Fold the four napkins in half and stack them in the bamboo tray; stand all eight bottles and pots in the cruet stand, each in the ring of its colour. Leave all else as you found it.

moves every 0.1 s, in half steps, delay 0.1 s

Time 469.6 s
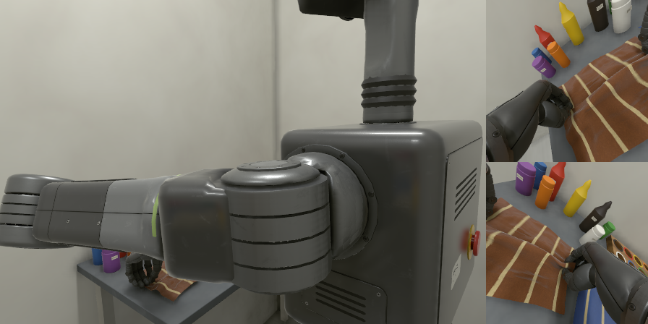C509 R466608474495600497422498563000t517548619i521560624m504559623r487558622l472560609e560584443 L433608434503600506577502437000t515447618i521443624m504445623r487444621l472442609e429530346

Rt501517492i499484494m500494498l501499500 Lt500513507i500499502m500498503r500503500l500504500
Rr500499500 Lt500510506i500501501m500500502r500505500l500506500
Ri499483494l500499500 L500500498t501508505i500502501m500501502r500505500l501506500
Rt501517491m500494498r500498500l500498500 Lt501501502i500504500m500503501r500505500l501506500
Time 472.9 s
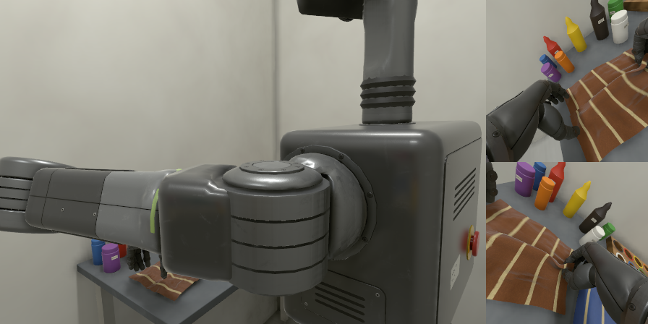C509 R465607474494600497422498563000t517549620i520560626m504557624r487554622l472556609e560584443 L436598433501600506578503437065t515493624i521413626m504413625r487412622l472412609e428524344

L502522500
L502532498
L500532498
L500528498
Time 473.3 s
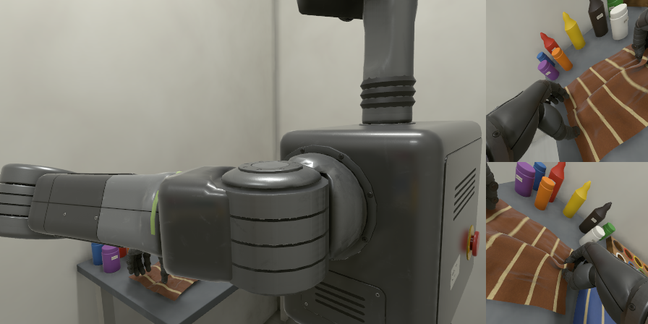C509 R465607474494600497422498563000t517549620i520560626m504557624r487554622l472556609e560584443 L436604433501600506578502437065t515493624i521413626m504413625r487412622l472411609e428527345

L500524500
L500518500
L502514498e503502506
L502506498e502498504
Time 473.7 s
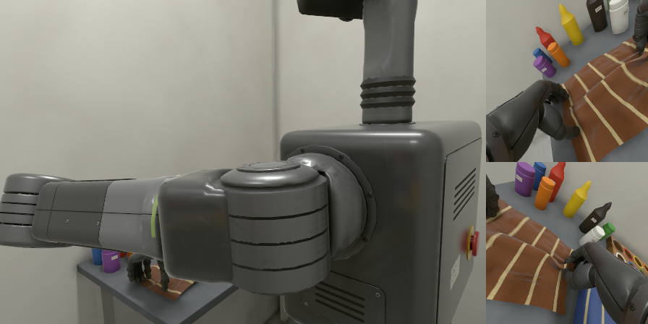C509 R465607474494600497422498563000t517549620i520560626m504557624r487554622l472556609e560584443 L436607433501600506578503437065t515493624i521413626m504413625r487412622l472411609e429529346

L502504498
hold
hold
Rl500499500 L500504500t500498500m500502500r500502500l500502500
Lt501495500m500501500r500505500l500504500
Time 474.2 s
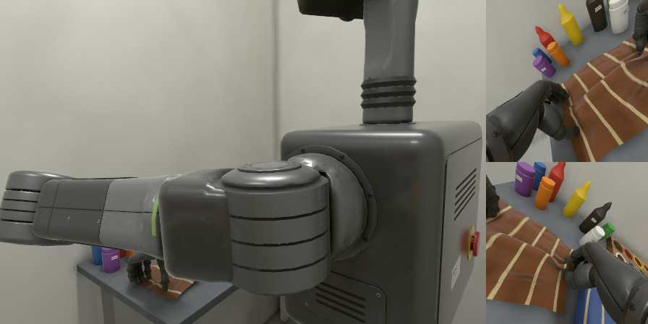C509 R465607474494600497422498563000t517549620i520560626m504557624r487554622l472556609e560584443 L436607433502600506578502437065t515493624i521413626m504413625r487412622l472411609e429529346

L498504502t501483499i499507500m500504500r500505500l500504500
L496504502502500502500t502469496i499514499m500507499
L496504504t503462493i499517498m500510498r500502500l500502500
L494504503t503466491i500516497m500512498r500506500l500506500
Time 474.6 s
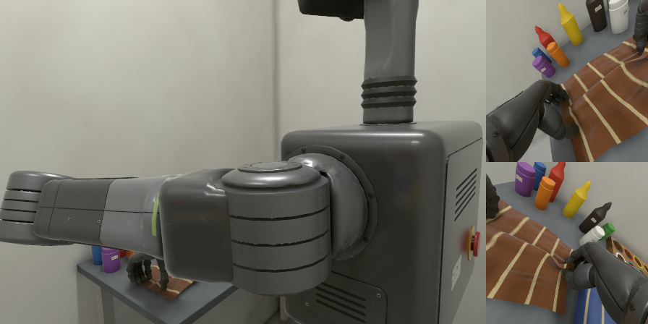C509 R465607474494600497422498563000t517549620i520560626m504557624r487554622l472555609e560584443 L435608434501600506578503437031t516469622i520426625m504420624r487418622l472416609e429529346

Lt501486496i500511498m500512499r500512500l500511500
L498500500t500500501i500505499r500511500l500510500
R502502500 L498500500t499510505i500498501m500504501r500505500l500505500
L498500502t498517505i500494501m500500501l500500501
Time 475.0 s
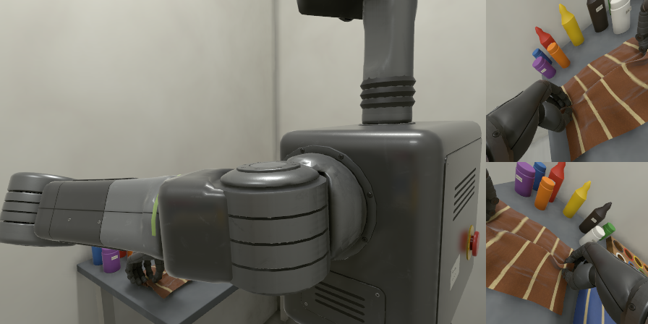C509 R465607474494600497422498563000t517549620i520560626m504557624r487554622l472555609e560584443 L434608434501600506578503437009t517457619i520436623m504430624r487429622l472427609e429529346

L498500502t498522505i501491502m500495502r500496500l500496500
L498500502t499515503i501495502m500497502r500499500l500499500
L498500502500500502500t499514503i500497501m500496502r500499500
L498502500t499510502i500502500m500499501r500502500l500502500
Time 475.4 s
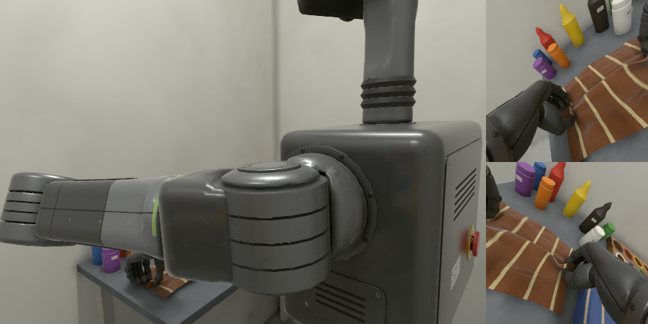C509 R465607474494600497422498563000t517549620i520560626m504557624r487554622l472555609e560584443 L433607435500600506578504437029t515472623i521427626m504429625r487427622l472425609e429529347

L498504500t499510502m500500501
L498504500502502500500t499505501i500503500m500503500r500503500l500503500
L498504500t500499500m500502499r500506500l500506500
Lt501489498i500506499m500504499
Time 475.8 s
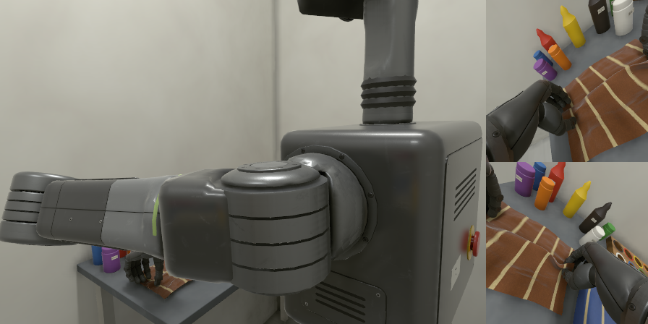C509 R465607474494600497422498563000t517549620i520560626m504557624r487554622l472555609e560584443 L433607436500600507577505437031t515475624i521430625m504429626r487429622l472427609e429529347

L496506500t502478494i500511497m500506498r500504500l501504500
L494504501502498502500t502476493i500511497m500506498r500502500
L494502503t499508501i500500501m500503500l500501500
L496500502502500504500t499506502i500498501m500500501r500504500l500504500
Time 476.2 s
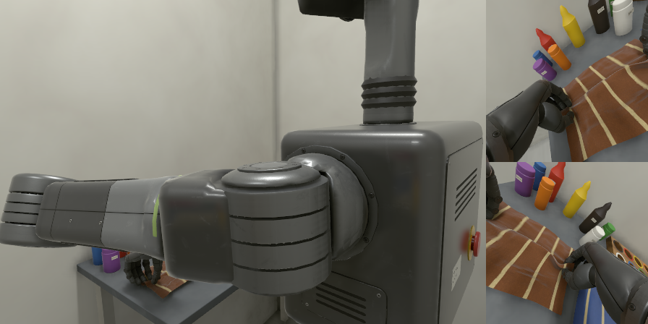C509 R465607474494600497422498563000t517549620i520560626m504557624r487554622l472555609e560584443 L432608436499600508578505437004t517456619i521440623m504436623r487435622l473432609e429530347

Lt500494498i500505499m500503500r500504500
L498500500502500502500t502476491i499512496m500506498
L496500502t503476490i499512496m500507498r500502500l500502500
L496500502502500502500i499511496m500507498r500502500l500503500
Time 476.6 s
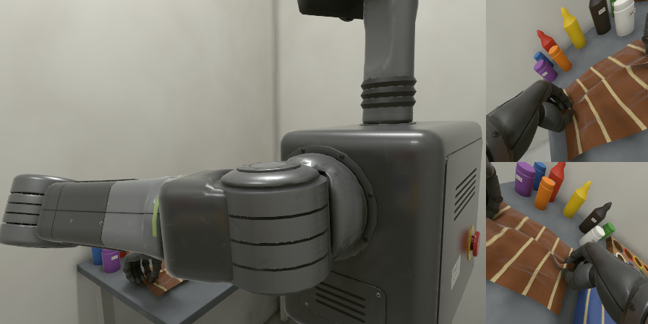C509 R465607474494600497422498563000t517549620i520560626m504557624r487554622l472555609e560584443 L431608437498600509577507437002t516456620i521441623m504438624r487439622l473436609e429530347

L496500502502500504500t502482491i500513495m501507498r500503500l500503500
L496500502504500504500t502481491r500503500l500503500
L496500502i500514495m501507498r500503500
L496500502l500502500
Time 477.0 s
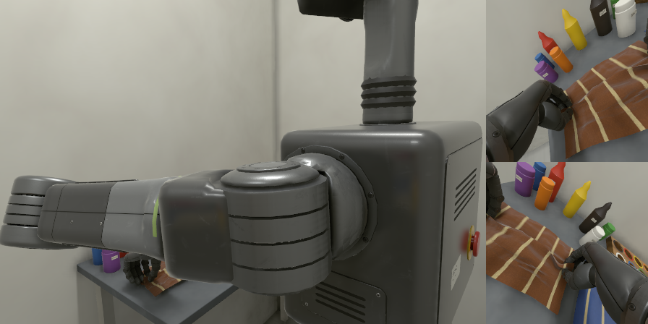C509 R465607474494600497422498563000t517549620i520560626m504557624r487554622l472555609e560584443 L430608437496599511577510437000t517455620i522441624m504440624r487442622l472440609e429531347

L496500502t502480490i498515494
L496500502i498516494m500507497r500501500l500502500
L496500502r500501500
Lm500507497
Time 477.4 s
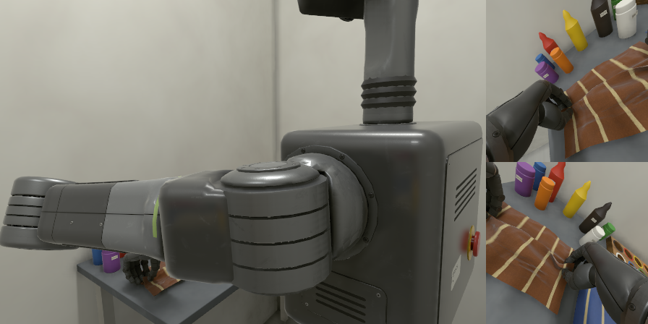C509 R465607474494600497422498563000t517549620i520560626m504557624r487554622l472555609e560584443 L430608438496599511577510437000t517456620i520441624m504441624r487444622l472442609e429531347

Lt502479490r500501500l500501500
Li500516494r500501500
Lm500508497
Lt502479489i499517493r500501500
Lt502478489l500501500
R502498500 L498496500i499518493m501508497r500501500
R502490500 L498490498
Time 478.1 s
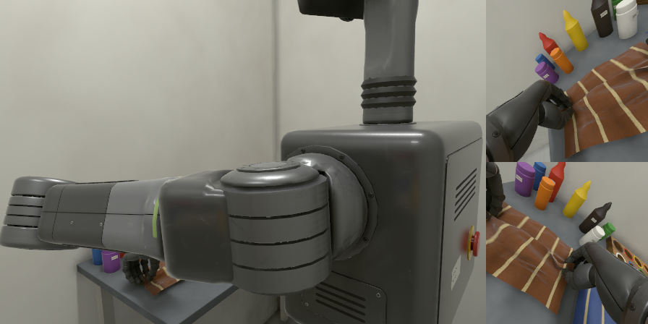C509 R465607474494600496422498563000t517549620i520560626m504557624r487554622l472555609e560584443 L430608438496599511577510437000t517455621i521440625m504441624r487445622l472444609e429531347

R502480500502500502500 L500478498r500501500
R502466500504500504500t502520489 L502466496i498519493m500509497r500501500l500501500e496476496
R502458498504500504500 L505458494502498500500t501478488e496472496
R502454498504500504500 L506456495t501477488r500501500
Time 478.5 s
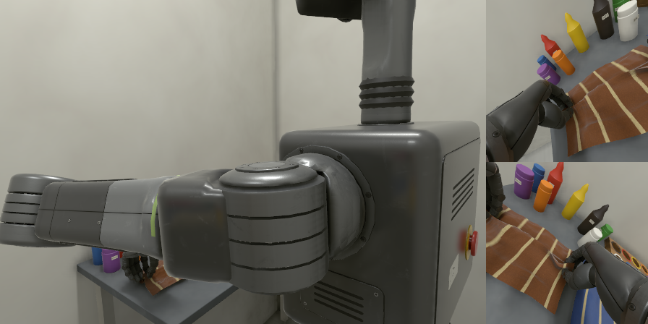C509 R465604474493600498422496563000t517549620i520560626m504557624r487554622l472555609e560583444 L429604438496599511577510437000t518455621i522440626m504443625r487446622l472444609e429527346

R500456498504498504500m500493497 L506456497502500500500i499520492m501508496r500502500l500501500
R500458500504498504500 L504456496502500502500i499520492
R500458500502500504500i500480492 L505458494m501509496
R502456500502500504500 L506458495502500502500l501501500
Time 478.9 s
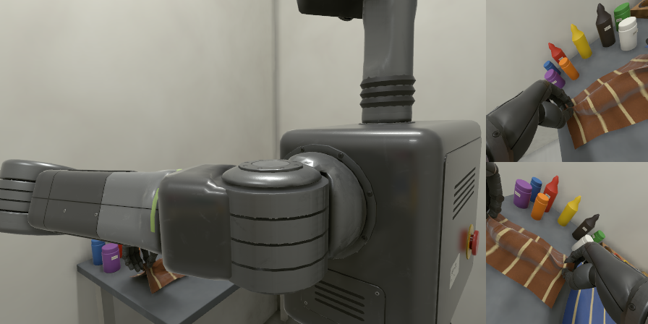C509 R465595474490600500422492562000t517549620i521560626m504556624r487554622l472555609e560581445 L430595437495599512578512438000t518454621i523441626m504443625r487448622l472446609e428523344

R502456498502500504500 L505456494502500502500
R502456498504498504500r500499500 L506456497502500502500t501476488e499472494
R500458498 L504458496502498502500i497520492
R500458500504500504500 L506460495502498502500
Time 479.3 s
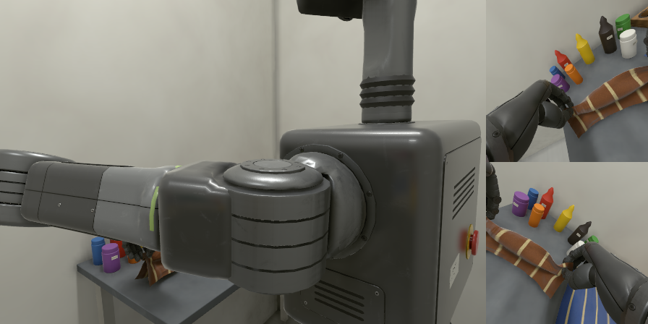C509 R465588474488599501422489562000t518550620i524560626m504556624r487553622l472555609e559579447 L431588436494599513578513438000t518454622i523441626m504443625r487448622l473446609e427518343

R500458500504500504500 L506460495t501476487m500510496r500501500l500501500
R500458498 L506458495502500502500i497522491
R500458498502498504500 L506456495t501475486
R500458498502498504500 L506458495502500502500r500501500l500501500
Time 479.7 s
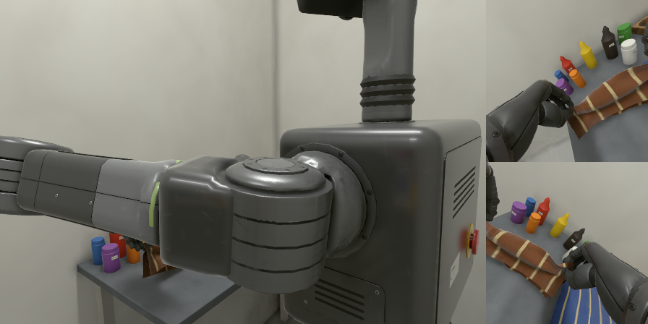C509 R465580475485599503422487561000t518550620i524560626m504556624r487553622l472555609e557577448 L432580436492599514578515439000t518453622i527444626m503445625r487449622l473447609e427515342

R500460500504500504500 L507460493502500502500i491516493m502509495
R502464500e494492505 L506464495r500501500l500501500e501478494
R502470500502500502500e493490509 L505470494502500500500e500480496
R500476500502500502500 L504478496502498500500t503479488i498520491
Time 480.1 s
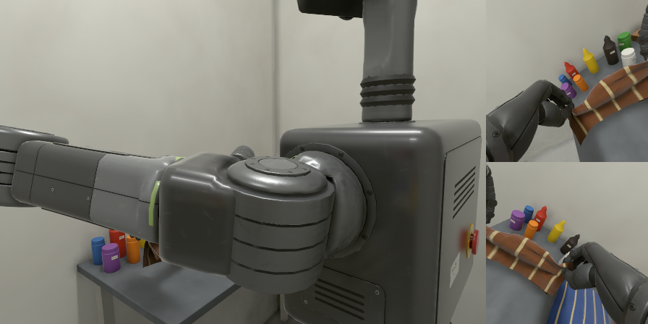C509 R465573475483598505422484561000t518550620i524560626m504556624r487553622l472555609e556574450 L433573435491598515578517439000t515450620i521443626m504443626r487450622l473448609e427511340

R500484500 L502484496
hold
Li493518492
hold
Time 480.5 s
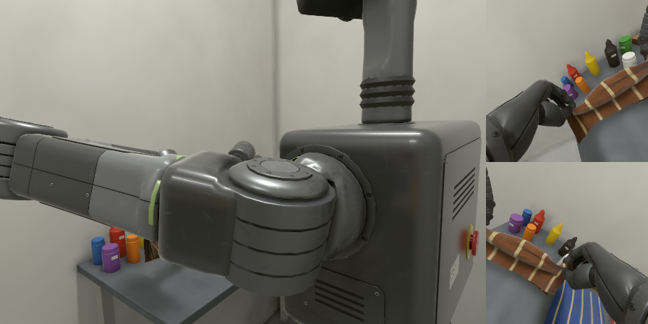C509 R464570475482598505422483561000t518550620i524560626m504556624r487553622l472555609e555574450 L433571435491598516578517440000t518450620i528445626m505443626r487450622l473448609e427510340

R502498498
hold
hold
hold
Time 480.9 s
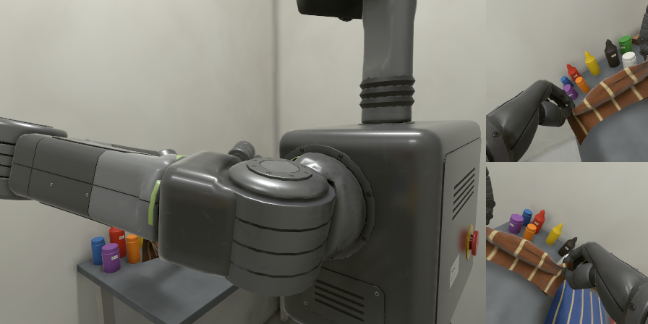C509 R464570475482598505422483561000t518550620i524560626m504556624r487553622l472555609e555574450 L433571435491598516578517440000t517450620i526444626m504443626r487450622l473448609e427510340

B501499500
B503495499
B505489498
B508482497
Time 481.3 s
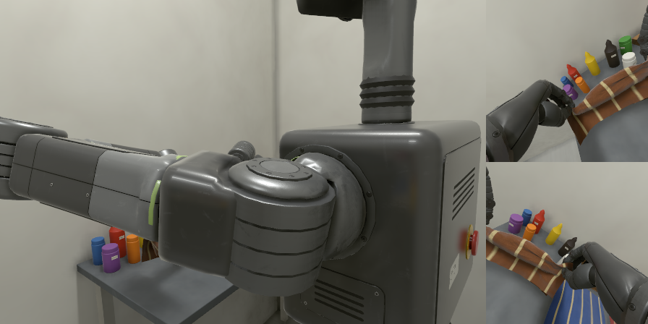C509 R465570476482598505422483561000t518550620i524560626m504556624r487553622l472555609e556574453 L434571436491598516578517440000t517450620i526444626m504443626r487450622l473448609e428510343

B512475496
B515468495
B518462493
B520457492
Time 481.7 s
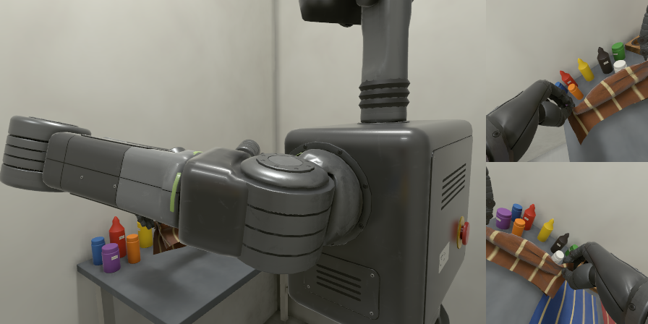C509 R471570489482598505423483562000t518550620i524560626m504556624r487553622l472555609e562574466 L439571449491598516577517439000t517450620i526444626m504443626r487450622l473448609e433510358

B523451492
B525448492
B527443490
B528440489
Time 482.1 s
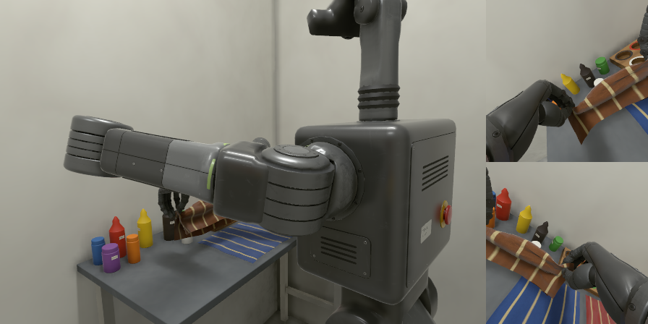C509 R484570516482598506425483564000t518550620i524560626m504556624r487553622l472555609e574574488 L451571478492598517575517437000t517450620i526444626m504443626r487450622l473448609e441510384

B528438489
B530434489
B531433489
B532433489
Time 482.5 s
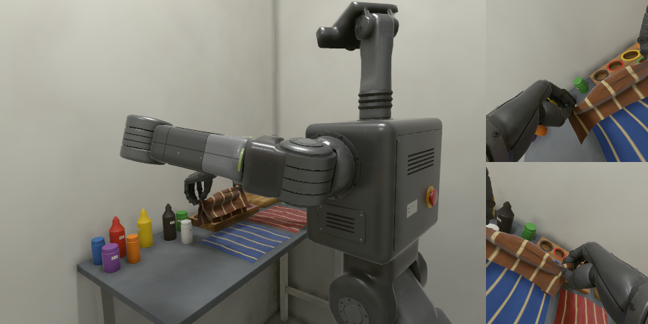C509 R500570546482598507427483566000t518550620i524560626m504556624r487553622l472555609e589574515 L466571509492598517573517434000t517450620i526444626m504443626r487450622l473448609e452510415

B531433489
B530434489
B530436489
B530437489
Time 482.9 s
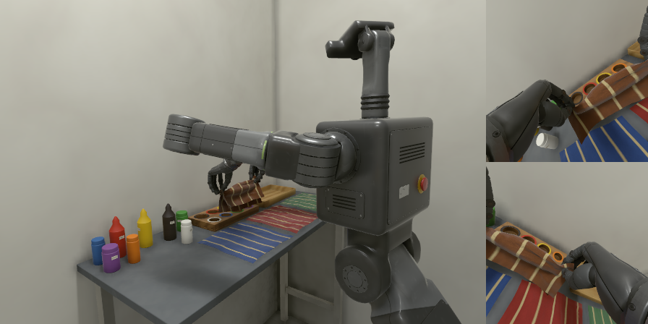C509 R515571574483598507429483568000t518550620i524560626m504556624r487553622l472555609e605574543 L480571537493598517571517432000t517450620i526444626m504443626r487450622l473448609e465510447

B528441490
B526444490
B524448491
B521453492
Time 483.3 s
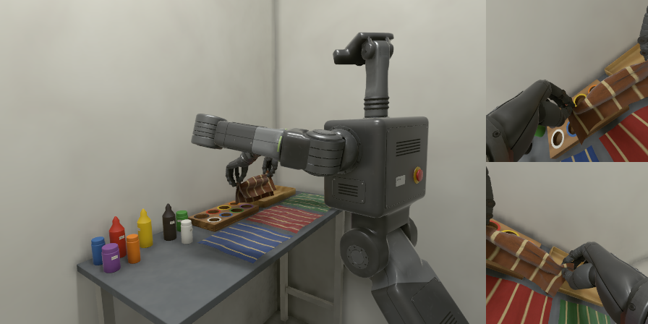C509 R533571604483598507431483571000t518550620i524560626m504556624r487553622l472555609e619574566 L497571568493598517569517430000t517450620i526444626m504443626r487450622l473448609e477510475

B519458493
B516465494
B514471495
B512477496
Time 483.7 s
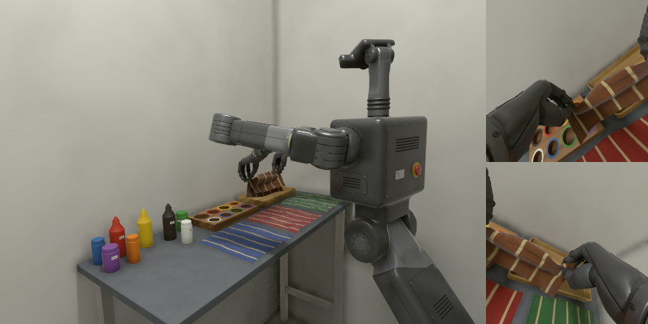C509 R543571618483598508433483572000t518550620i524560626m504556624r487553622l472555609e629574581 L506571584493598517568517429000t517450620i526444626m504443626r487450622l473448609e485510492

B508483497
B504490498
hold
hold
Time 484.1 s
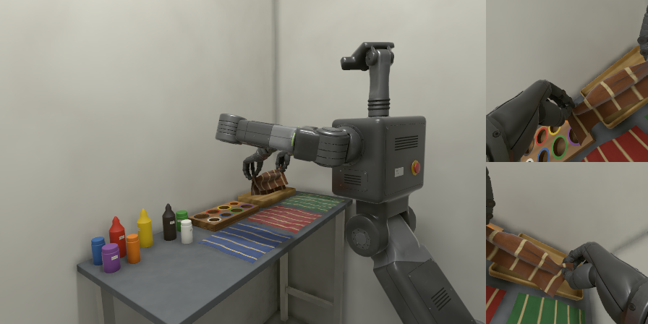C509 R547571625483598508433483572000t518550620i524560626m504556624r487553622l472555609e632574586 L510571591494598517567517428000t517450620i526444626m504443626r487450622l473448609e488510497

hold
hold
hold
hold
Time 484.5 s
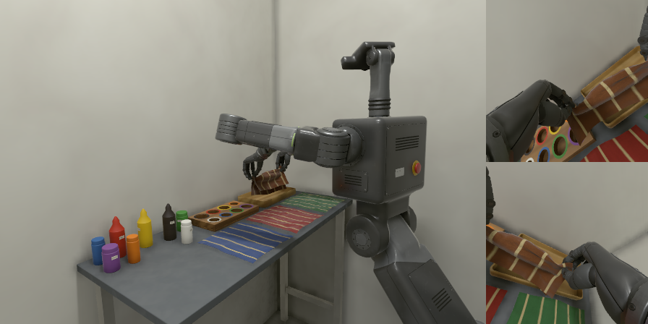C509 R547570624483598508433483572000t518550620i524560626m504556624r487553622l472555609e632574585 L509571590494598517567517428000t517450620i526444626m504443626r487450622l473448609e488510497

hold
hold
hold
hold
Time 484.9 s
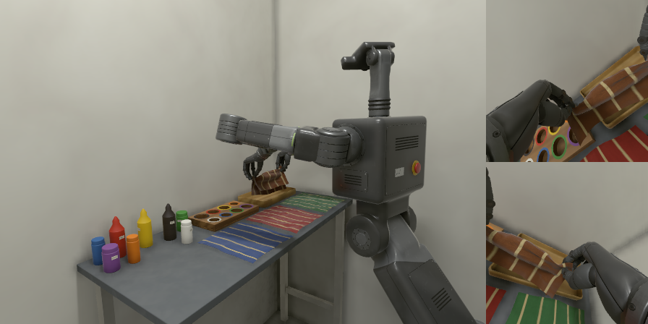C509 R547570625483598508433483572000t518550620i524560626m504556624r487553622l472555609e632574586 L510571590494598517567517428000t517450620i526444626m504443626r487450622l473448609e488510498

hold
R503498516500498500500 L507498513500498500500
R505498535502496502500 L514498529502496502500
R507498561504494502500 L520498550502494502500
R510498575504492504500 L523500562504494504500
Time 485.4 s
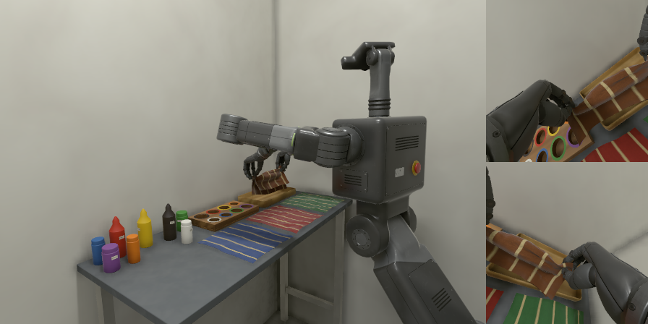C509 R547571629483598508432482571000t518550620i524560626m504556624r487553622l472555609e633572587 L511571594493598518569518429000t517450620i526444626m504443626r487450622l473448609e491511503

R505498581504492504500 L520500566504492504500
R501500576504492504500 L515500563504492504500
R494500570504492504500 L507498561504490504500e546504550
R490498565504492504500 L501498556504492504500
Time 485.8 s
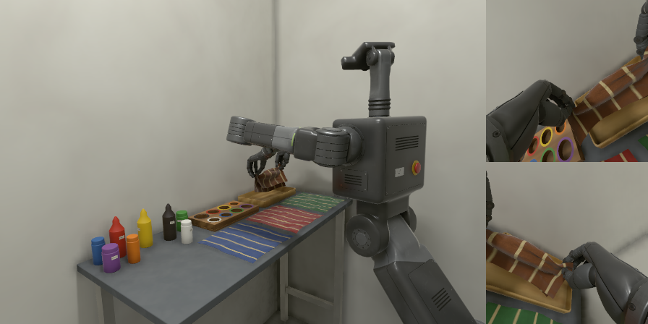C509 R547571644480598509429479567000t518550620i524560626m504556624r487553622l472555609e633567590 L514571607490598519572520433000t517450620i526444626m504443626r487450622l473448609e500513514

R485500559504492504500 L496498552506492505500
R481500555506490505500 L490502547504492504500
R474502548506490505500 L482502543504492504500
R468502543506492505500 L477502538504492504500
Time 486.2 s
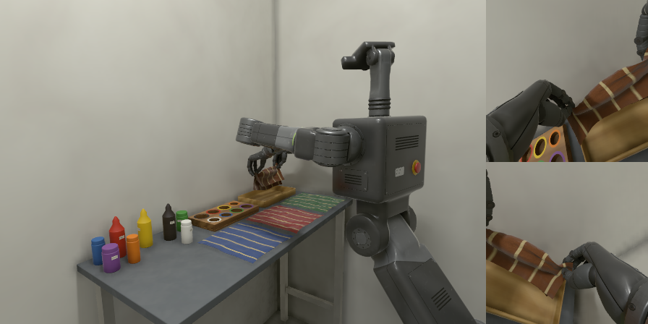C509 R544572656477597510425476562000t518550620i524560626m504556624r487553622l472555609e629561593 L513572617486597520575524438000t517450620i526444626m504443626r487450622l473448609e507515521

R465512539504496504500 L469512533506494505500
R461522535506498505500 L465520531505498506500
R463530529506500505500 L462532527505500506500
R466534521506500505500 L466534523506500505500
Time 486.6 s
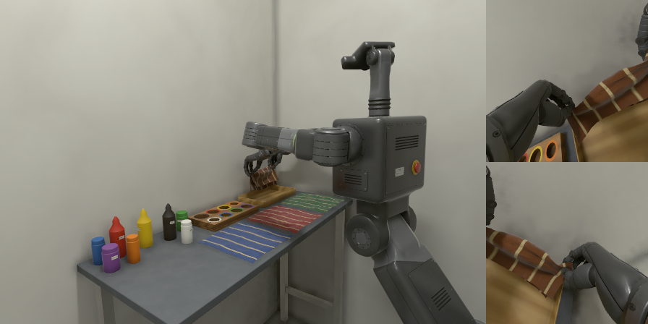C509 R536576665473596512424472558000t518550620i524560626m504556624r487553622l472555609e621556593 L506576625482596522575528441000t517450620i526444626m504443626r487450622l473448609e511520524

R475528516 L471530516e515522511
R481520508 L479520510504500502500
R490508503502502502500 L488508503
Rt501520489i496481492m500494497l500499500
